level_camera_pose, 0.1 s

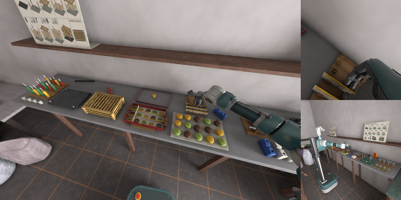R 315 516 462, 2 100 5, 25 -5 97, 13, tips 15 33 125, 24 60 126, 7 61 125, -10 41 66, -21 39 59. Base. Head 9 46. Camera 543, 0 72 70, 100 0 0
R579629366502600505525495597013t500500500i500500500m500500500r500500500l500500500 B500500500 E500500

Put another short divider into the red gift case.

R579629366502600505525495597002t500507500i499494500m499496501
